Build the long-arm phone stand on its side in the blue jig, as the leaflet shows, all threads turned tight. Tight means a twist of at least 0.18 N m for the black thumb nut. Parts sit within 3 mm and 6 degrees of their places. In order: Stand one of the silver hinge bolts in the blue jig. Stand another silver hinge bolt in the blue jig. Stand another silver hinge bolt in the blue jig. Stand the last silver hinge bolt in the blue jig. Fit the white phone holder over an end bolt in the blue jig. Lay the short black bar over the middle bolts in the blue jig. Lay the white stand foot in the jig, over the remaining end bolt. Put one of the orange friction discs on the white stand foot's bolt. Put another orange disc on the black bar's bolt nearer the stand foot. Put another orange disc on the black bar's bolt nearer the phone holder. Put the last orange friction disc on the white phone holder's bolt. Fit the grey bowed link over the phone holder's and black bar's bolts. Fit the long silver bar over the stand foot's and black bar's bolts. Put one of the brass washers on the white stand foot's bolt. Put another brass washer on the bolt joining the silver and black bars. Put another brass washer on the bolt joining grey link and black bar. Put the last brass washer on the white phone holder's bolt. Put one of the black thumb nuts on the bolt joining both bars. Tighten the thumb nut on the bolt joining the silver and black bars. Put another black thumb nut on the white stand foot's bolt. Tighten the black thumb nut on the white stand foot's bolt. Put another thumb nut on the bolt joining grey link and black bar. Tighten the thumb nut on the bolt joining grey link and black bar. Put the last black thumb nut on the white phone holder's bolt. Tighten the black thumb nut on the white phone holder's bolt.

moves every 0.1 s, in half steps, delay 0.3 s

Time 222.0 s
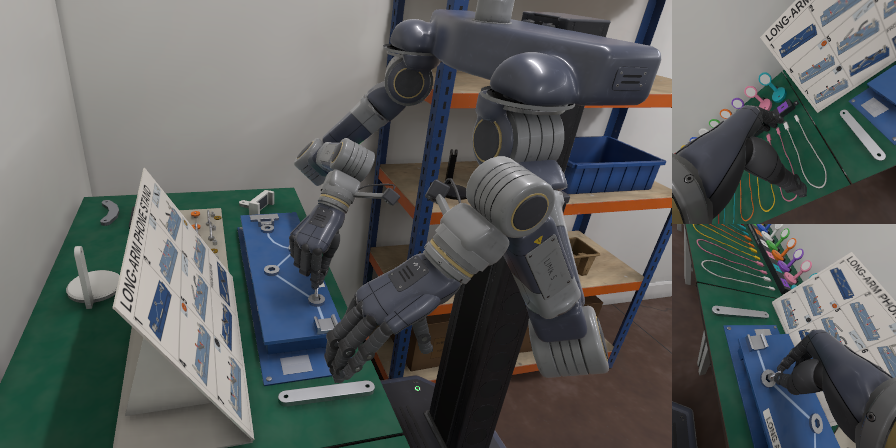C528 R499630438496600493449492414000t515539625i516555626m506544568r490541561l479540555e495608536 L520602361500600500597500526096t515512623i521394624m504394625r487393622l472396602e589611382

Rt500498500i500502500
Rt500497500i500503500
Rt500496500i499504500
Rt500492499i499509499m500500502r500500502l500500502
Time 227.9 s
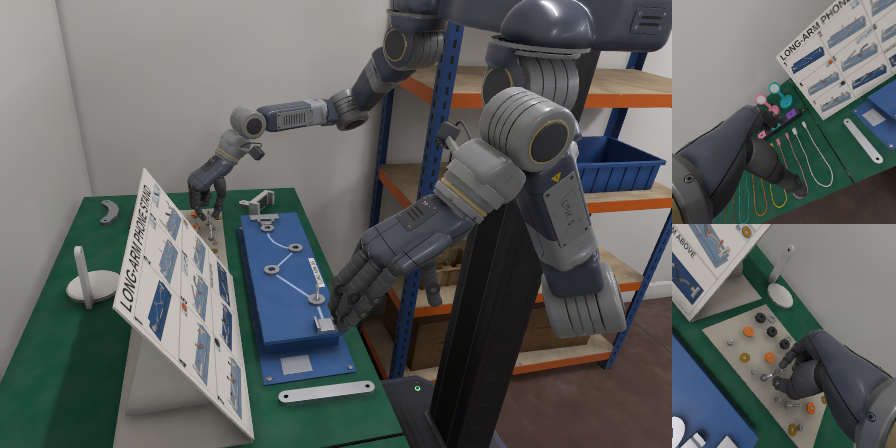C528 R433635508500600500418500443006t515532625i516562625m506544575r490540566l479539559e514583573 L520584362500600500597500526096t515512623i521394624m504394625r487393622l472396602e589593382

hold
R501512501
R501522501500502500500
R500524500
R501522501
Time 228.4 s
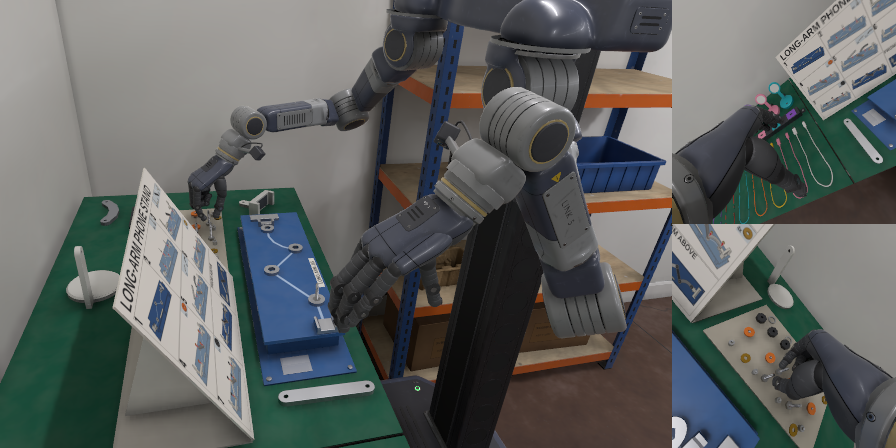C528 R433635508500600500418500443006t515532625i516562625m506544575r490540566l479539559e514584572 L520584362500600500597500526096t515512623i521394624m504394625r487393622l472396602e589593382

R501518501
R501510501
R501504501
hold
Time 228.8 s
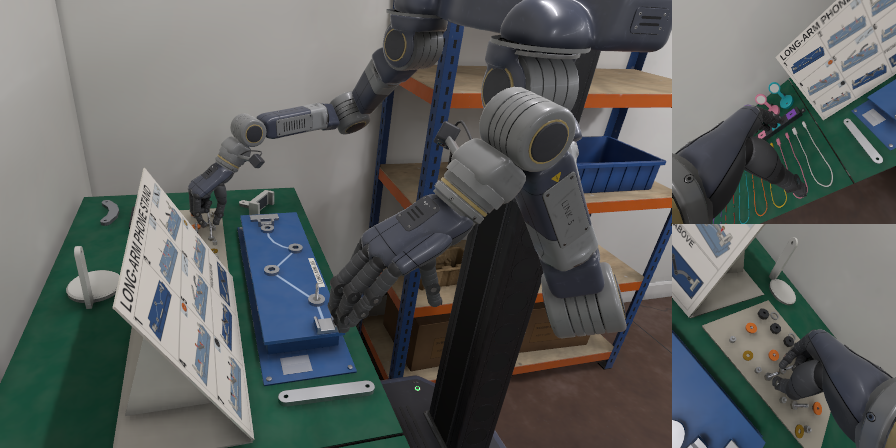C528 R433640508500600500418500443006t515532625i516562625m506544575r490540566l479539559e515586571 L520584362500600500597500526096t515512623i521394624m504394625r487393622l472396602e589593382

hold
Rt500506499i500497500
Rt500507499
Ri500496501
Rt500504500i501496500
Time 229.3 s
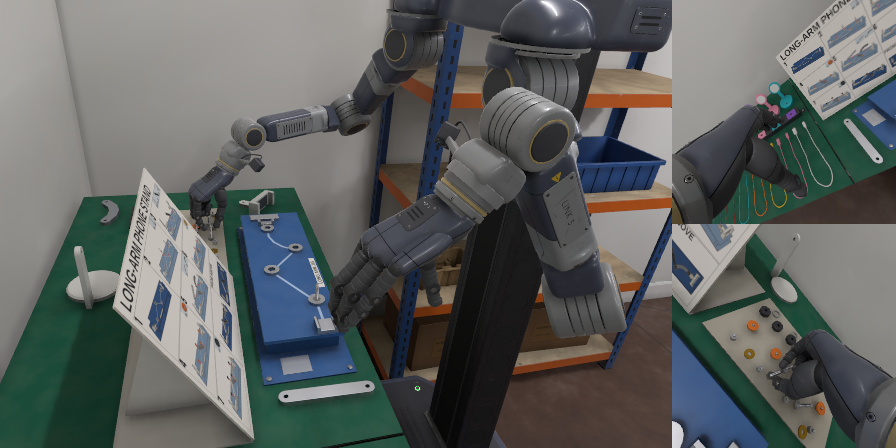C528 R433641508500600500418500443006t515532625i516562625m506544575r490540566l479539559e515586571 L520584362500600500597500526096t515512623i521394624m504394625r487393622l472396602e589593382

Rt500503500i501495500
Rt500503500i501494499
Rt500502499i500496499m500500499r500500499
Rt500503498i500496498m500500497r500500497l500500498
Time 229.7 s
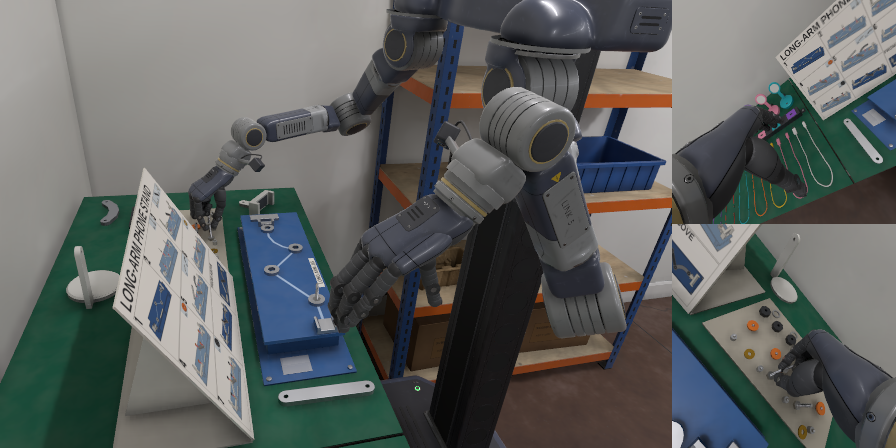C528 R433641508500600500418500443000t515539624i516558626m506544575r490540566l479539559e515586571 L520584362500600500597500526096t515512623i521394624m504394625r487393622l472396602e589593382

Rt501506498i501495498
Ri501495499m500500497r500500497l500500497
Rm500500497r500500497
hold
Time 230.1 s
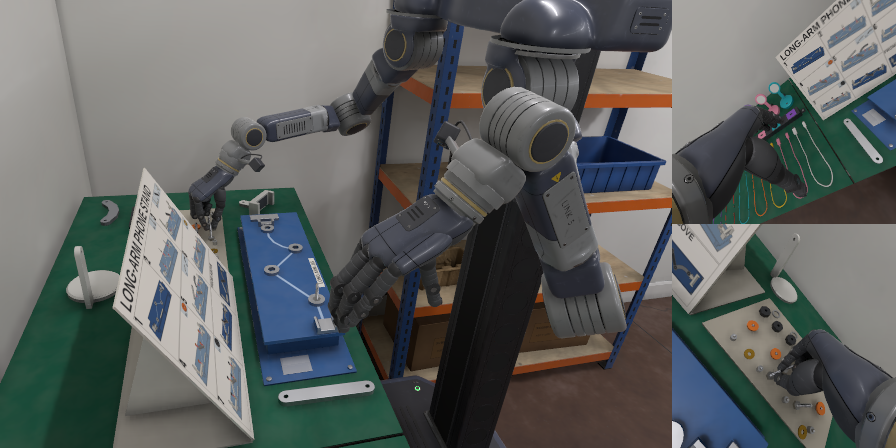C528 R433641508500600500418500443000t515539624i516556625m506544573r490540565l479539558e515586571 L520584362500600500597500526096t515512623i521394624m504394625r487393622l472396602e589593382

hold
R503486500t500505499m500500498r500501499l500501499
R503468500e493486510
R504450498e489480515
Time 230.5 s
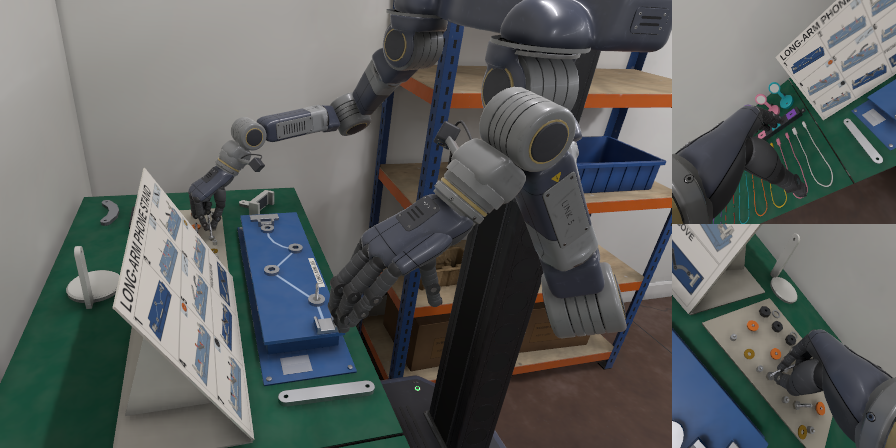C528 R433641508500600500418500443000t515539624i516556626m506544570r490540561l479539556e515586571 L520584362500600500597500526096t515512623i521394624m504394625r487393622l472396602e589593382

R510438492e488482513
R523432475e489486509
R537432458
R551442446
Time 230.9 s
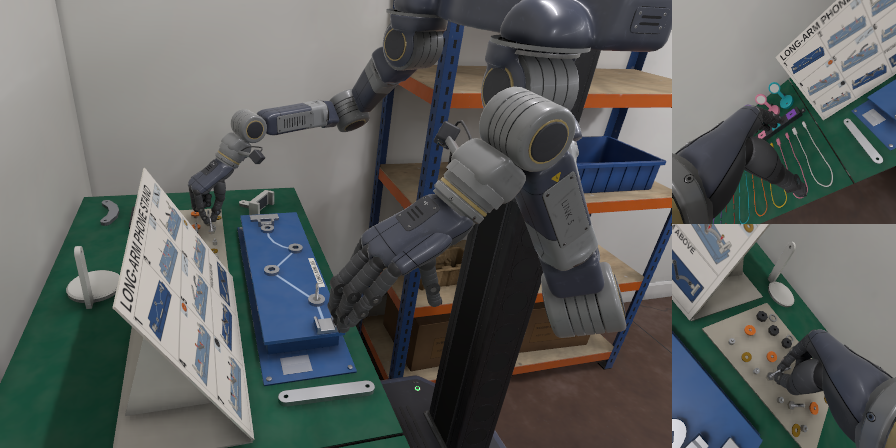C528 R433635507500600500418500443000t515539625i516556626m506544568r490541561l478540555e514584573 L520584362500600500597500526096t515512623i521394624m504394625r487393622l472396602e589593382

R560454436
R564466431
R566476430e480510474
R566484430e477512469
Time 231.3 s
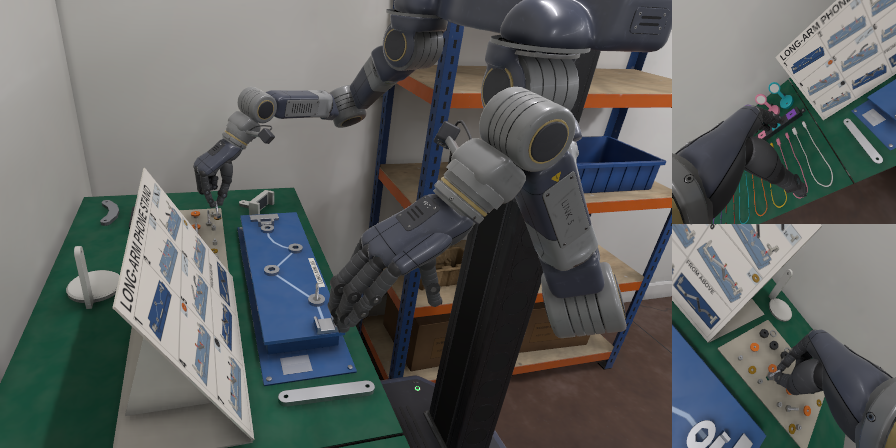C528 R442620497500600500417500444000t515539625i516556626m506544568r490541561l478540555e511583572 L520584362500600500597500526096t515512623i521394624m504394625r487393622l472396602e589593382

R566490430e477516463
R567496428e476518455
R567500428500498500500
R560504436t502505498
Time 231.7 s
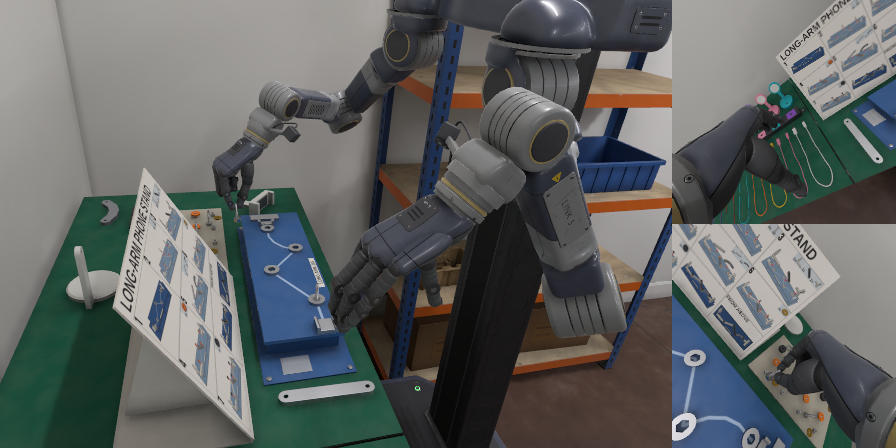C528 R455615484500600500417500444000t515539625i516556626m506544568r490541561l478540555e508585567 L520584362500600500597500526096t515512623i521394624m504394625r487393622l472396602e589593382

R550508448
R539510460
R527510473
R514506488
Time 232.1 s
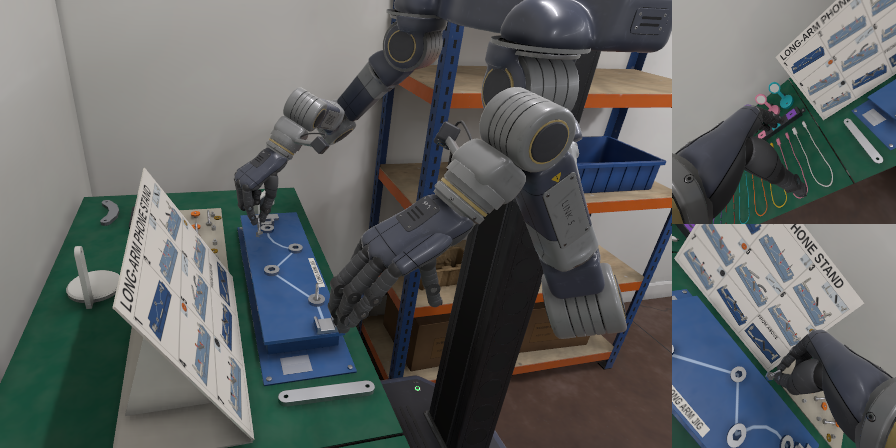C528 R470615466500600501418500443000t515540624i516556626m506544568r490541561l478540555e503590554 L520584362500600500597500526096t515512623i521394624m504394625r487393622l472396602e589593381

R507502498
hold
hold
hold
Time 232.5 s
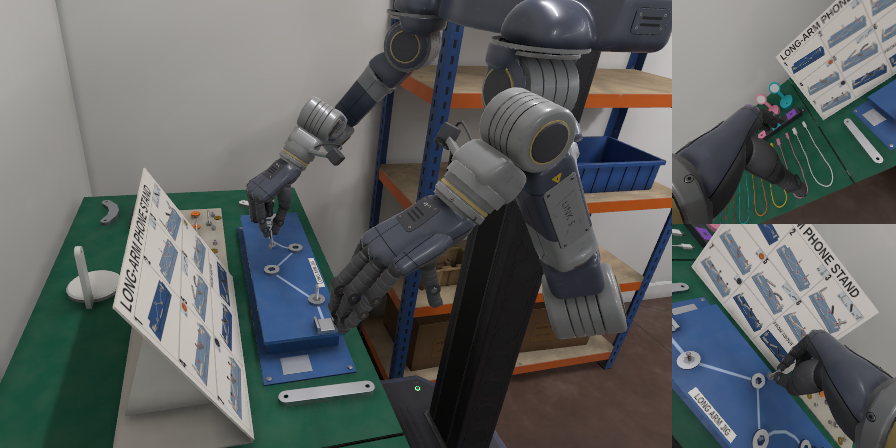C528 R475617461500600501418500443000t516539624i516556626m506544568r490541561l478540555e503592551 L520584362500600500597500526096t515512623i521394624m504394625r487393622l472396602e589593382

hold
R500498503
hold
R500500503
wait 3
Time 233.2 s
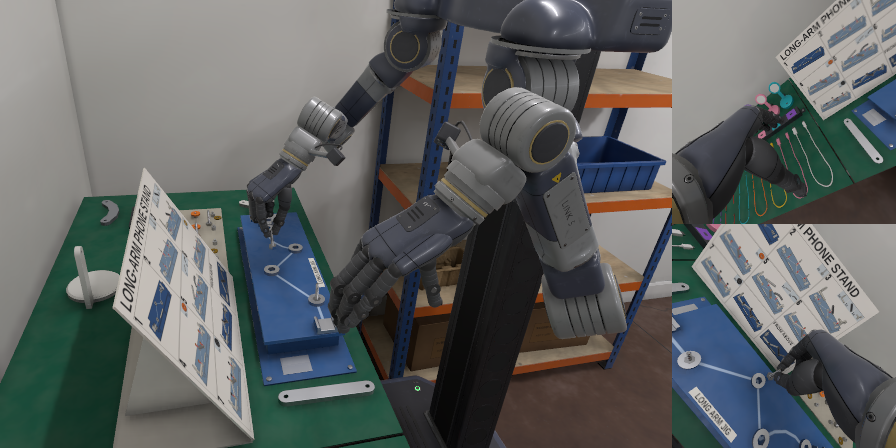C528 R475617461500600500418500443000t516539624i516556626m506544568r490541561l478540555e503592551 L520584362500600500597500526096t515512623i521394624m504394625r487393622l472396602e589593382

R503504503497514503500e507506495
R504510504496528507500
R506512505495534509500
R506512503495534509500
R504514504497526506500
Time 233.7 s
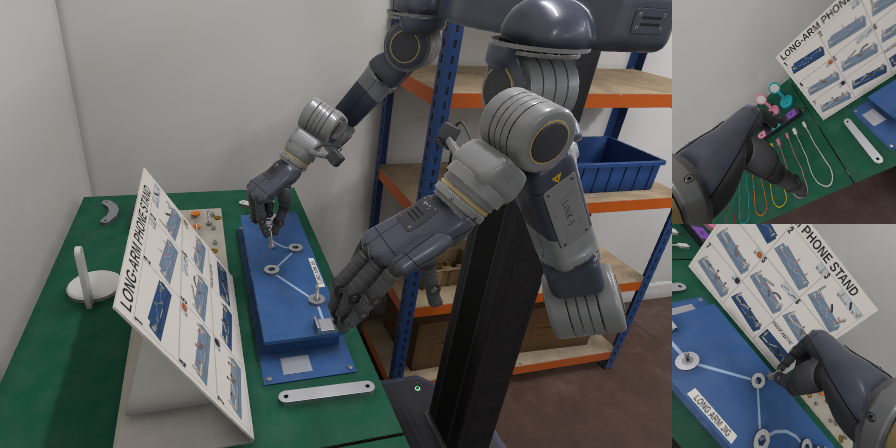C528 R475618462498600499414498449000t516539624i516556626m506544568r490541561l478540555e505593550 L520584362500600500597500526096t515512623i521394624m504394625r487393622l472396602e589593382

R503516503499516504500
R501526501500508503500e507504501
R501534501e506502508
R500530503e508502510
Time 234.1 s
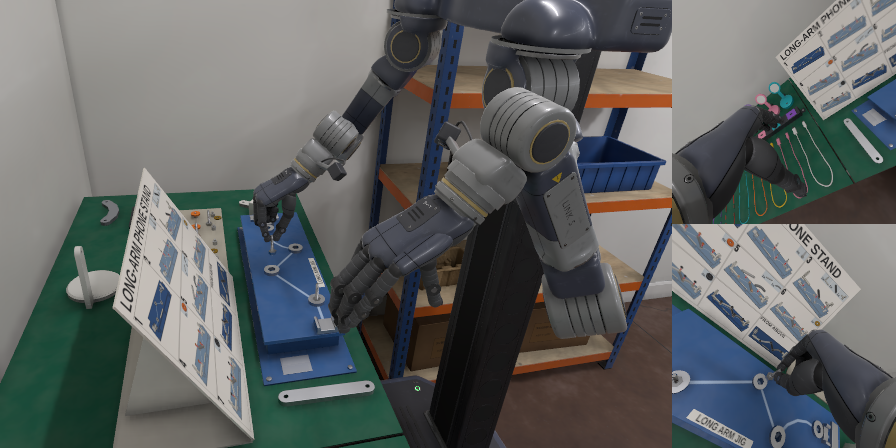C528 R475621462493600497406493468000t516539624i516556626m506544568r490541561l478540555e510597547 L520584362500600500597500526096t515512623i521394624m504394625r487393622l472396602e589593382

R503522503e507502507
R503514503e504500504
R501506501
hold
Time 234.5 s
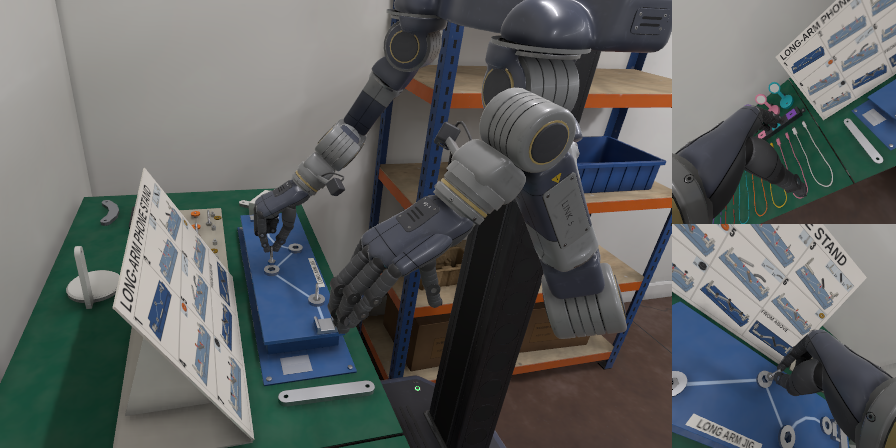C528 R475628462492600498405491471000t516539624i516556626m506544568r490541561l478540555e512598548 L520584362500600500597500526096t515512623i521394624m504394625r487393622l472396602e589593382

R501500501
hold
hold
hold
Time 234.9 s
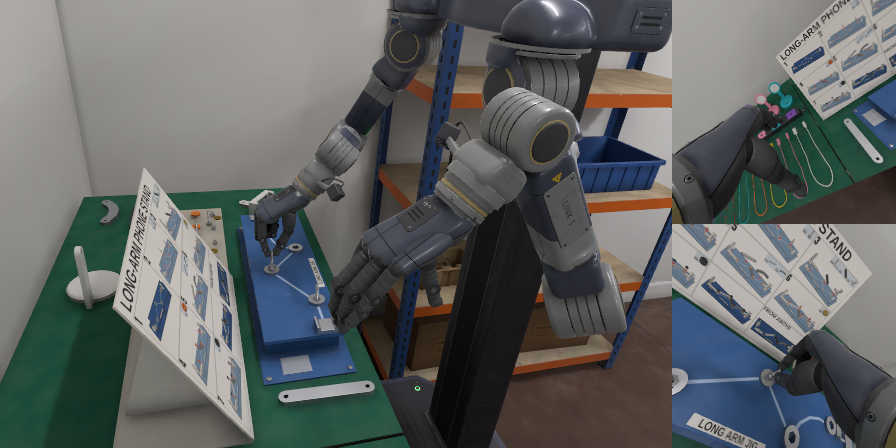C528 R475629462492600498405491471000t516539624i516556626m506544568r490541561l478540555e512598548 L520584362500600500597500526096t515512623i521394624m504394625r487393622l472396602e589593382

R500500503
R500502503
R501502501499502499500
R501502501
R503504503t500503499i500496498
Rt500501500i500499500
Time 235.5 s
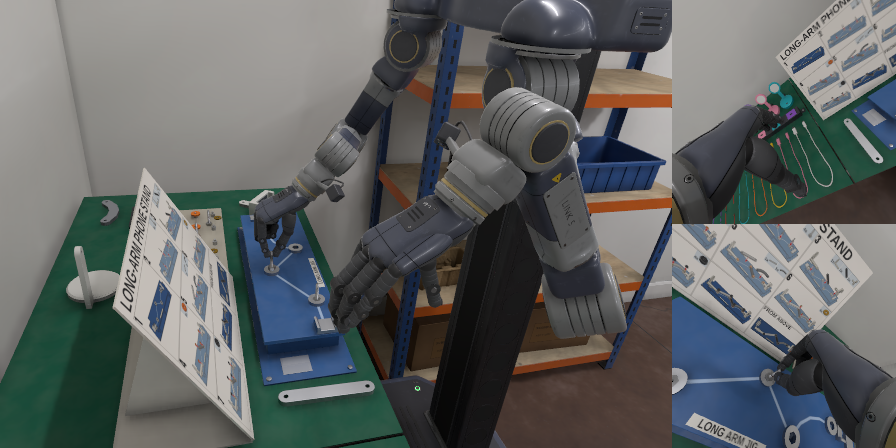C528 R475630462492600498405492471000t516539624i516556626m506544568r490541561l478540555e512598548 L520584362500600500597500526096t515512623i521394624m504394625r487393622l472396602e589593382

Rt500499500i500501500
Rt500498500i500502500
Rt500497500i500503500
Rt500496500i499505500
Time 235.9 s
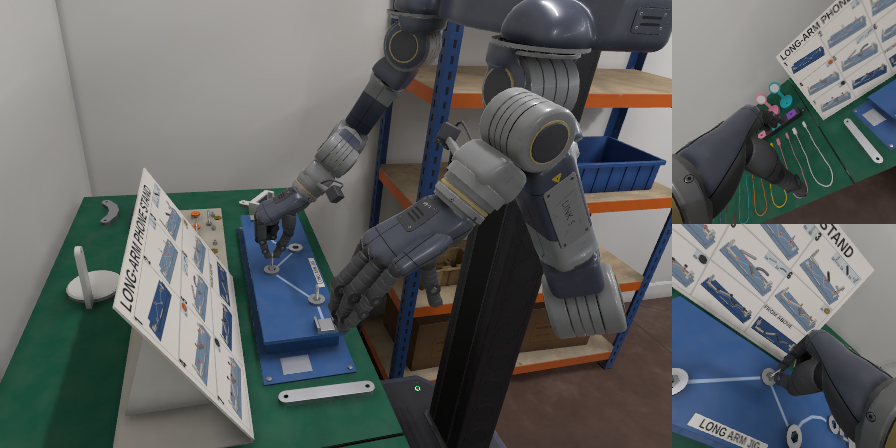C528 R475630462492600497404492472000t516538624i516557626m506544568r490541561l478540555e513598548 L520584362500600500597500526096t515512623i521394624m504394625r487393622l472396602e589593382

Rt500493500i499507500m500500502r500500502l500500502
Rr500499503l501499503
Rm500500502
Ri500501500m500500502r500500502l501499502
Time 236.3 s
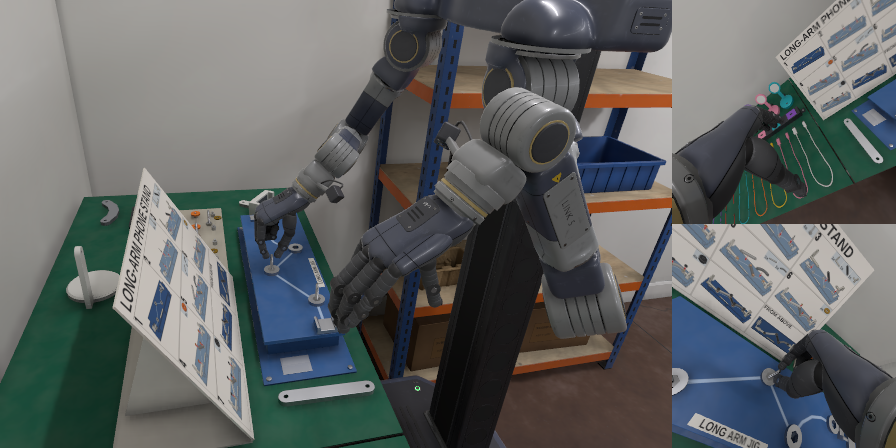C528 R475630462492600497404492472004t515534624i516561626m506544568r490541561l478540555e513598548 L520584362500600500597500526096t515512623i521394624m504394625r487393622l472396602e589593382

Rm500500502r500500502l500500502
Rm500500502r500500502
Rm500500502
Rm500500502
hold
R500496503m500500501
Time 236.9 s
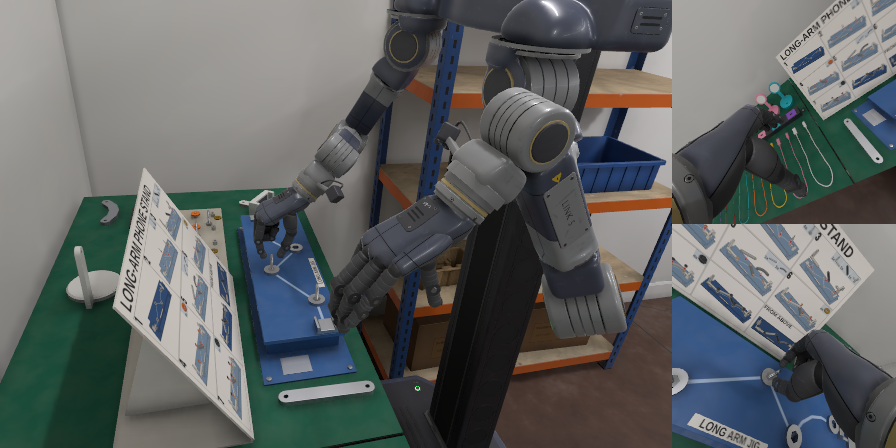C528 R475630462492600497404492472009t515530624i515564626m507544573r490540566l479539559e513598548 L520584362500600500597500526096t515512623i521394624m504394625r487393622l472396602e589593382

R497482506500498500500
R488470513500494500500
R468472533500490500500
R445482553501486499500i500498499
R431490565500482497500t500504499i501494498m500500499r500500499l500500499e484454572
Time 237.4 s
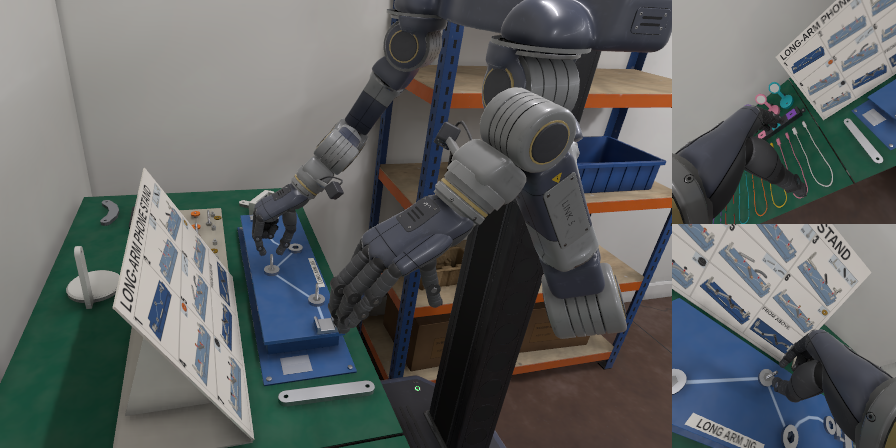C528 R474627463493600497405492470009t515530624i515564626m507544574r490540566l479539560e512597549 L520584361500600500597500526096t515512623i521394624m504394625r487393622l472396602e589593382

R426496571501480496500t500502500i500498500m500500501r500500501l501500500
R425500572503478497500t500503499i500497499m500500499r500500499l500500499
R425502572501478499500t500502500m500500498r500501498l500500498
R425506572500480497500t500499500i500501500m500500501r500500501l500500501
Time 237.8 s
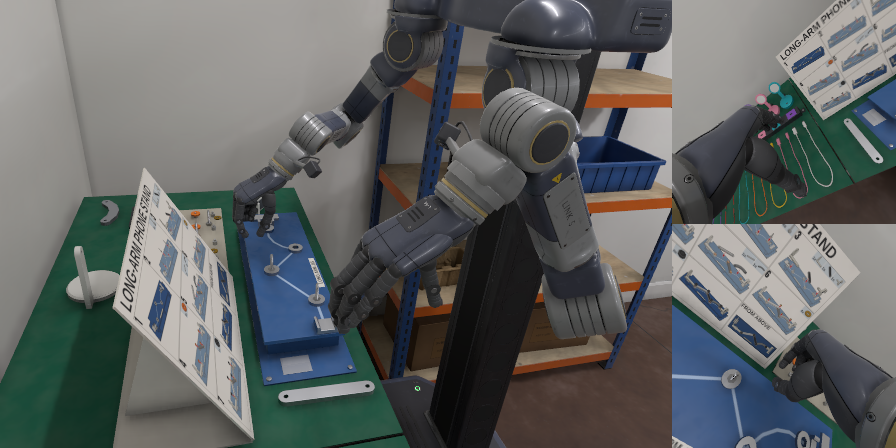C528 R462625474494600497409494460005t515532624i516560625m507544573r490540565l479539559e509591560 L520584362500600500597500526096t515512623i521394624m504394625r487393622l472396602e589593382

R425510572501480496500r500500501l500500501e481438542
R426516571503480497500e476438532
R429520568501480499500
R435524560501482499500
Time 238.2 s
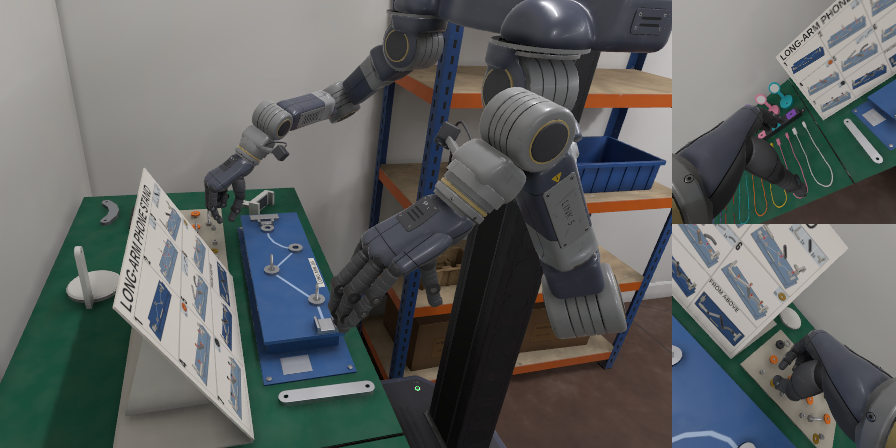C528 R442626492498600499417498444005t515532624i516561625m507544574r490540566l479539559e506575575 L520584362500600500597500526096t515512623i521394624m504394625r487393622l472396602e589593381

R445526553501484499500
R460524539501486499500
R476522524500490500500
R491514510
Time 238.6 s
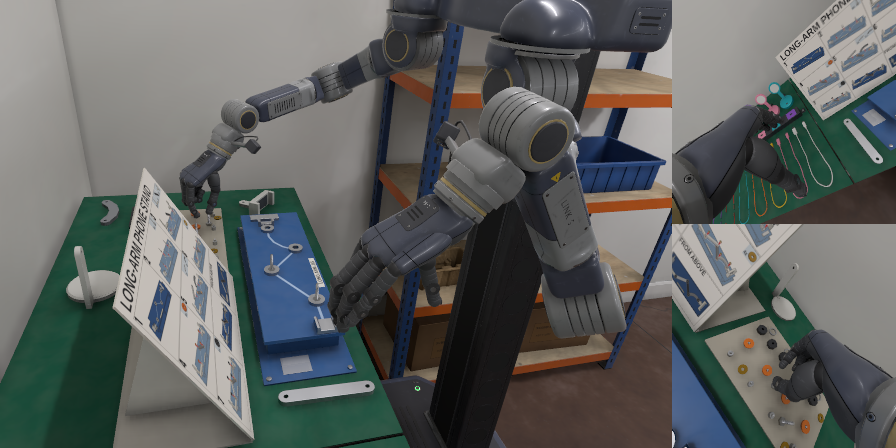C528 R427632506500600500426500433006t515532624i516561625m507544575r490540566l478539559e501567577 L520584362500600500597500526096t515512623i521394624m504394625r487393622l472396602e589593382

R500504503
hold
hold
hold
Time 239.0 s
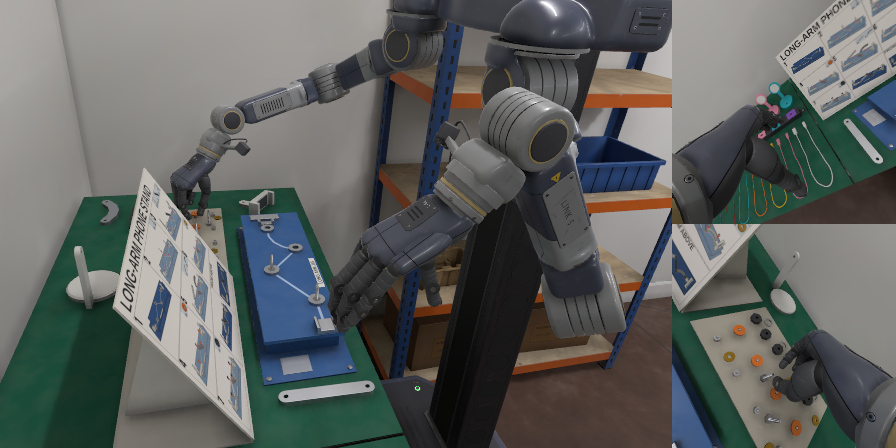C528 R423635509500600500429500430006t515532624i516561625m507544575r490540566l478539559e500568576 L520584362500600500597500526096t515512623i521394624m504394625r487393622l472396602e589593382

hold
hold
R504498498
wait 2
R501500501
R501502501
R501510501
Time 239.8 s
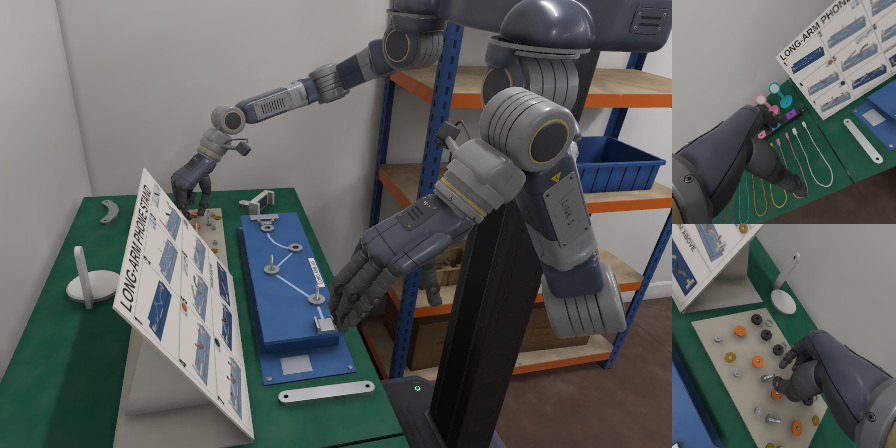C528 R424635509500600500429500430006t515532624i516561625m507544575r490540566l478539559e500568576 L520584362500600500597500526096t515512623i521394624m504394625r487393622l472396602e589593382

R503520500
R503522500
R503520503
R504516501
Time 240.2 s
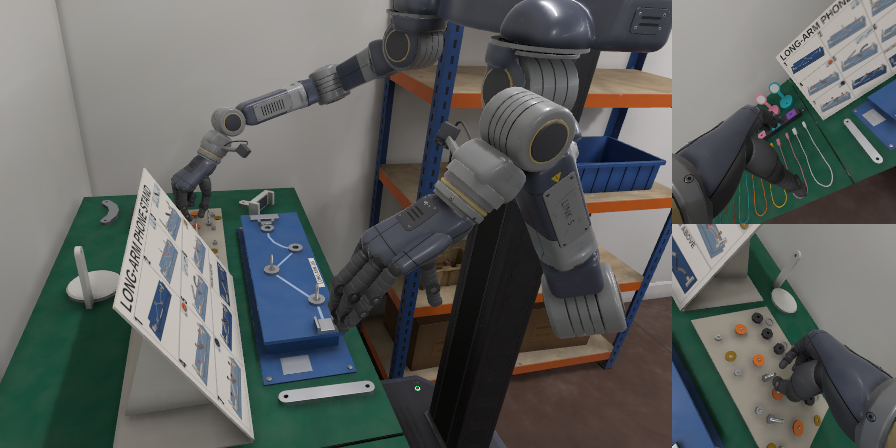C528 R424637509500600500429500430006t515532624i516561625m507544575r490540566l478539559e500568576 L520584362500600500597500526096t515512623i521394624m504394625r487393622l472396602e589593382

R503510500
R500504500
hold
hold
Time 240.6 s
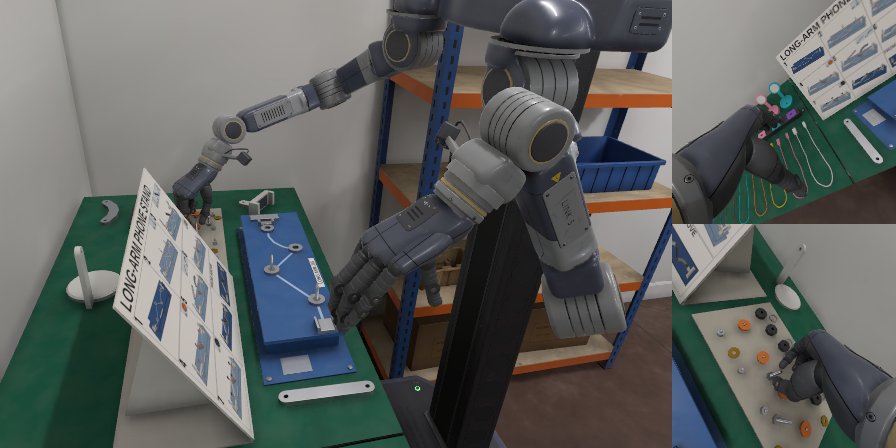C528 R424641509500600500429500430006t515532624i516561625m507544575r490540566l478539559e501571574 L520584362500600500597500526096t515512623i521394624m504394625r487393622l472396602e589593382

Rt500503501i500498501
Ri500497501
Rt499504500i500496500
Rt500506500i501493500
Rt500506500i501494500
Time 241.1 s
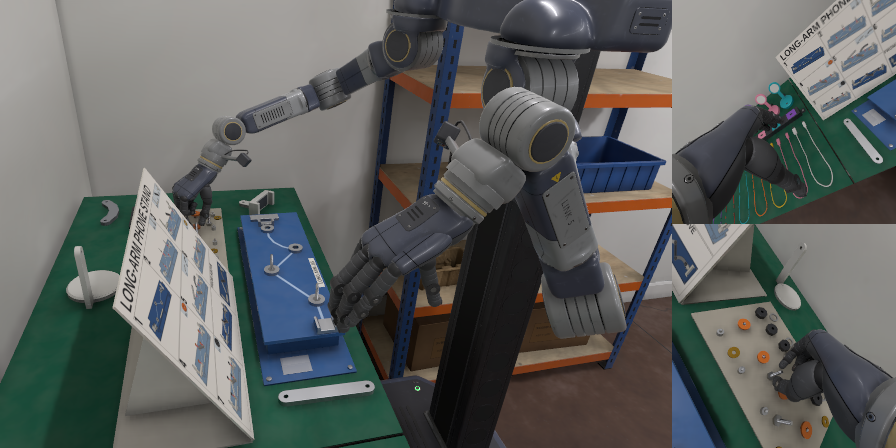C528 R424641509500600500429500430006t515532624i516561625m507544575r490540566l478539559e501571574 L520584362500600500597500526096t515512623i521394624m504394625r487393622l472396602e589593382

Rt500505500i501494500
Rt500502499i500496499m500500499
Rt500505498i500494498m500500497r500500498l501500498
Ri501495498r500500497
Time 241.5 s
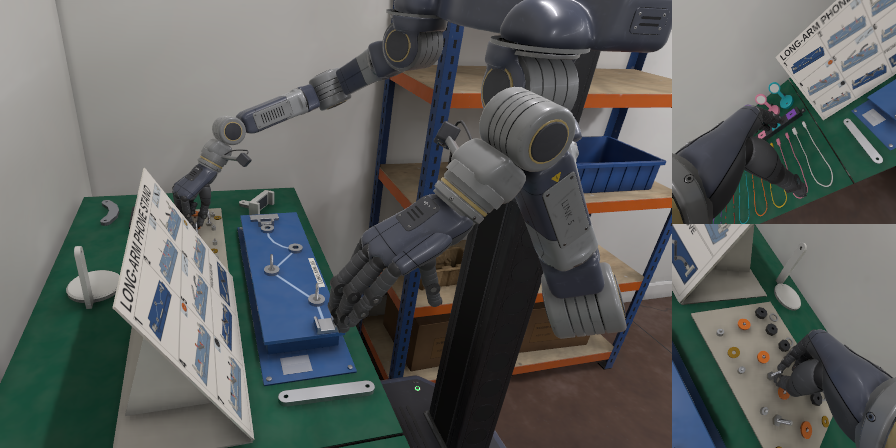C528 R424641509500600500429500430000t515538625i516555627m507544575r490540566l478539559e501571574 L520584362500600500597500526096t515512623i521394624m504394625r487393622l472396602e589593382

Rt501506498i501497499m500500497l501500497
Ri500498499m500500497r500500497
R501496501e496492502
R501484501m500500498r500501498l500501499
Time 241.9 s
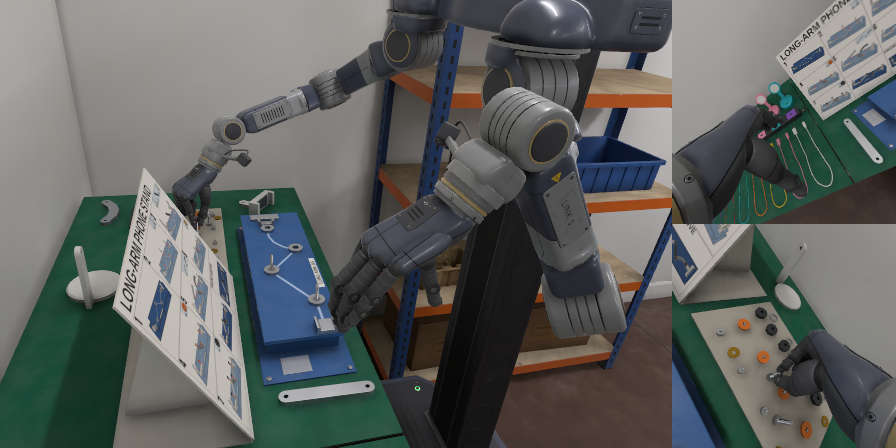C528 R424641509500600500429500430000t515536625i517552626m507544572r490540564l479539558e501571574 L520584362500600500597500526096t515512623i521394624m504394625r487393622l472396602e589593382

R503468500500498500500
R507448498500494500500
R517434493500488500500
R538430488500480500500e503464524
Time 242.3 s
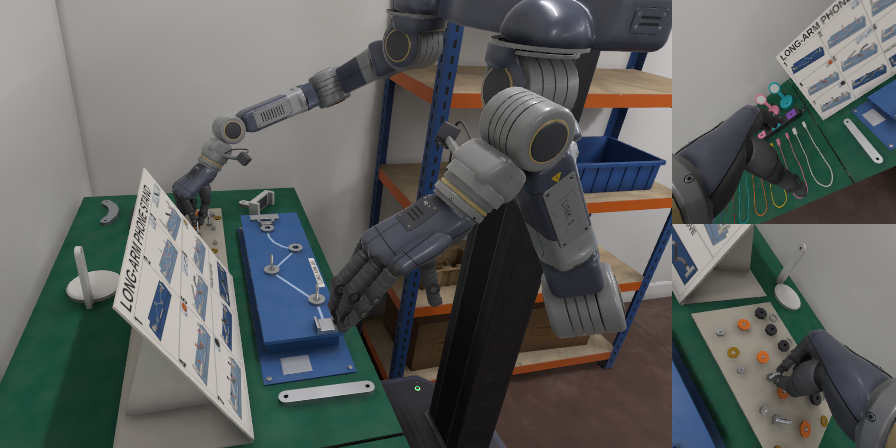C528 R424639509500600500429500430000t515535625i517552626m507544569r490541561l479540556e501569575 L520584362500600500597500526096t515512623i521394624m504394625r487393622l472396602e589593382

R560432478500474500500
R576444472500472500500
R586456467500474500500
R592468464500474500500
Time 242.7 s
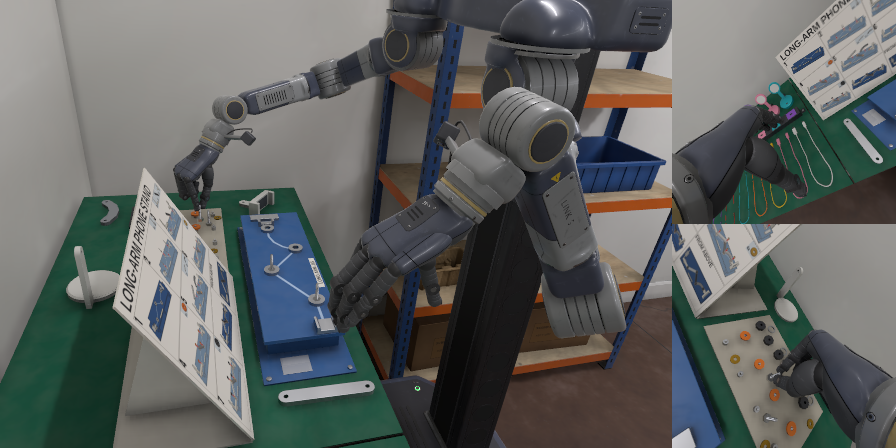C528 R430625507500600500438500422000t515535625i517552626m507544569r490541561l479540555e502562581 L520584362500600500597500526096t515512623i521394624m504394625r487393622l472396602e589593382

R593478462500472497500e514488515
R594486464500472497500
R594490464500474500500
R594496464500474500500
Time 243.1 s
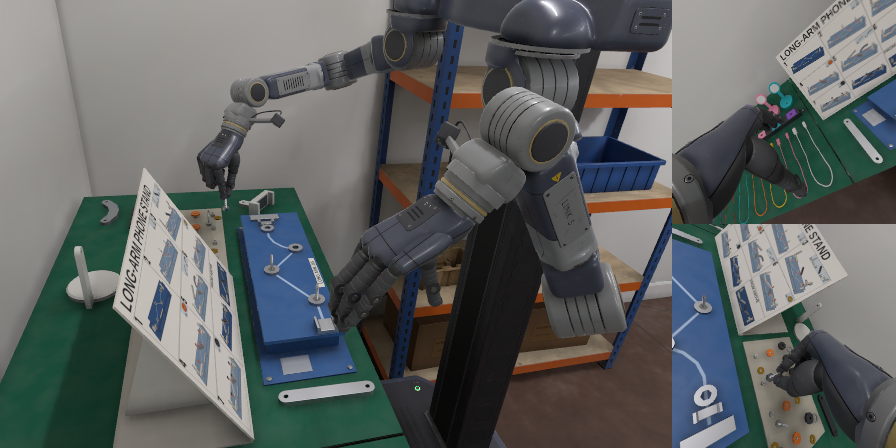C528 R449616499499600500455500411000t515535625i517552626m507544569r490541561l479540555e506560585 L520584362500600500597500526096t515512623i521394624m504394625r487393622l472396602e589593382

R594500464499474499500e503502500
R586504467499476499500
R574506472500478500500
R555510477500484500500
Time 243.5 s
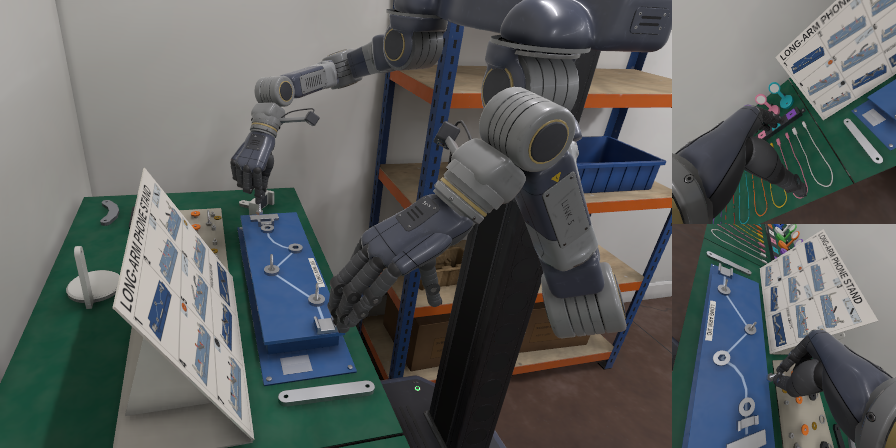C528 R470615491499600500475500403000t515535625i517552626m507544569r490541561l479540555e509560586 L520584362500600500597500526096t515512623i521394624m504394625r487393622l472396602e589593382

R539510484501488499500
R522506493
hold
hold
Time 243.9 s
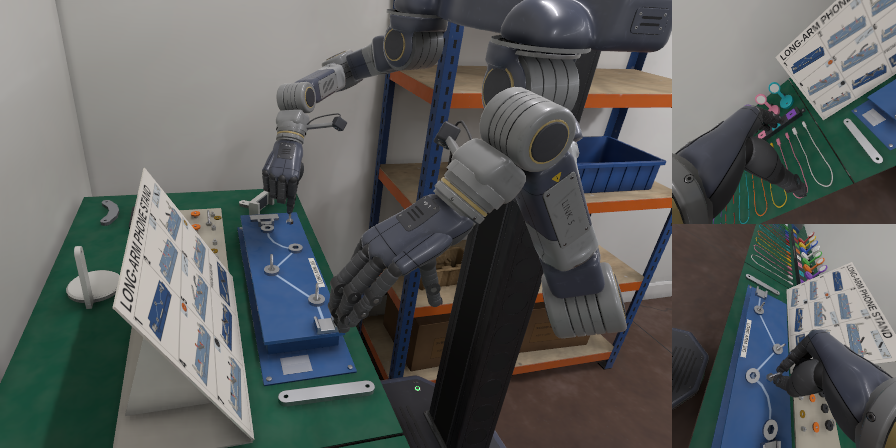C528 R483616486499600500488500401000t515535625i517552626m507544569r490541561l479540555e508561585 L520584362500600500597500526096t515512623i521394624m504394625r487393622l472396602e589593382

hold
hold
hold
R499498501
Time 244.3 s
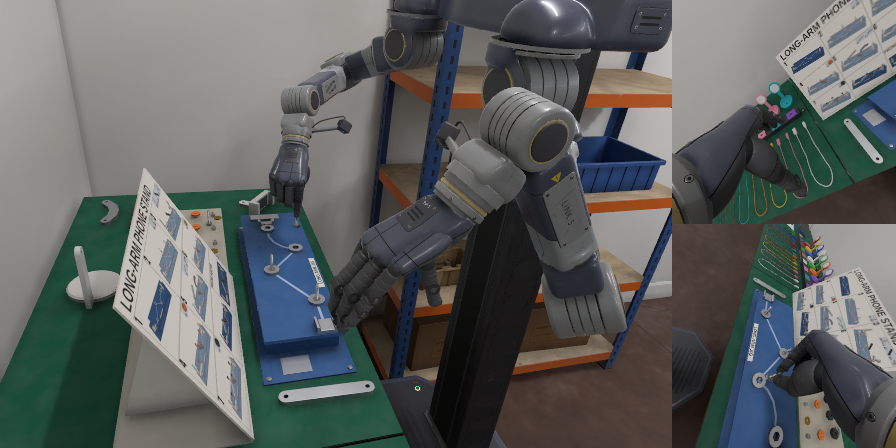C528 R486617485500600501491501400000t515535625i517552626m507544569r490541561l479540555e508562585 L520584362500600500597500526096t515512623i521394624m504394625r487393622l472396602e589593382

hold
hold
R501500501
hold
R503500500499498501500
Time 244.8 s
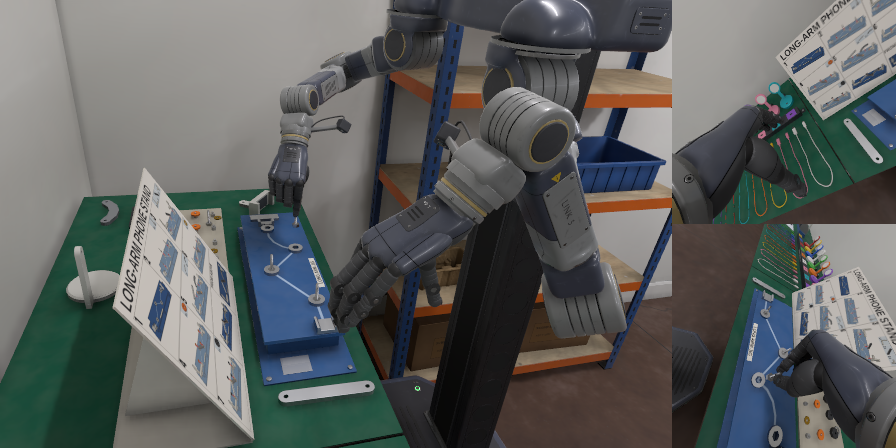C528 R485617485500600501491501400000t515535625i517552626m507544569r490541561l479540555e508562585 L520584362500600500597500526096t515512623i521394624m504394625r487393622l472396602e589593382

R503504500499484501500
R503508500500468500500
R503510500500460500500
R504510498499456499500
R504510498499458499500
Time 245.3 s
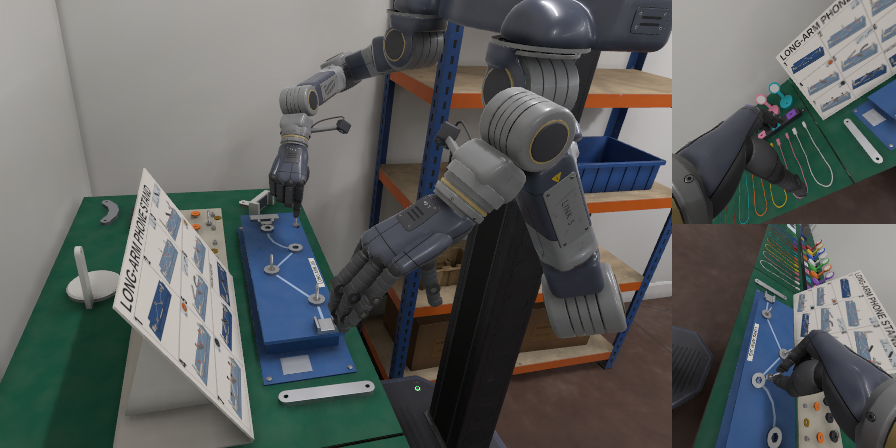C528 R486618485499600500499500400000t515535625i517552626m507544569r490541561l479540555e506561584 L520584362500600500597500526096t515512623i521394624m504394625r487393622l472396602e589593382

R504508498500464500500
R503508500500476500500
R503512500500486500500
R501524501501492501500e492506490
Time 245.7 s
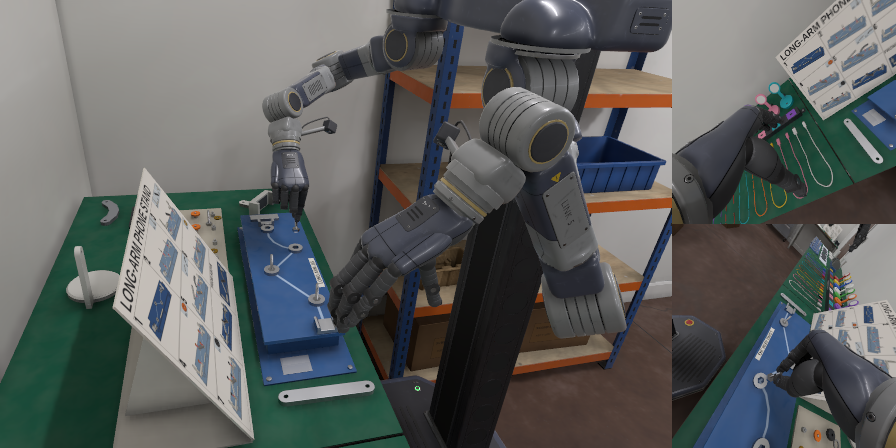C528 R486620484500600500527500404000t515535625i517552626m507544569r490541561l479540555e502561581 L520584362500600500597500526096t515512623i521394624m504394625r487393622l472396602e589593382

R503534503e498508493
R501532501e503514494
R501522501e503512497
R501514501e501506499
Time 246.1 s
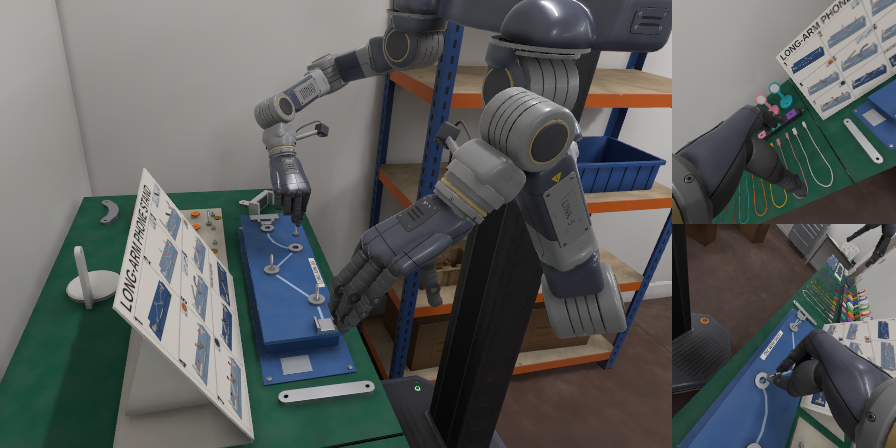C528 R486623484500600500540500408000t515535625i517552626m507544569r490541561l479540555e499562578 L520584362500600500597500526096t515512623i521394624m504394625r487393622l472396602e589593382

R501506501
R501502501
hold
hold
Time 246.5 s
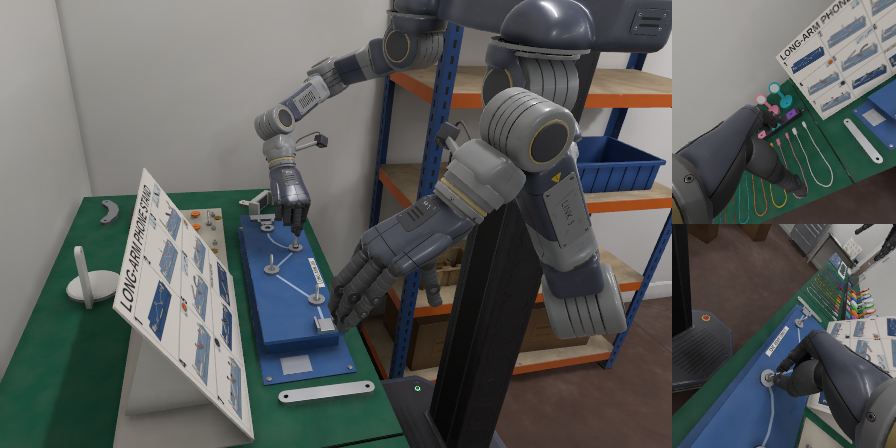C528 R486629484500600500540500408000t515535625i517552626m507544569r490541561l479540555e499565577 L520584362500600500597500526096t515512623i521394624m504394625r487393622l472396602e589593381

R503500500
hold
R503502500
hold
R501504501
Rt501506499i500499500
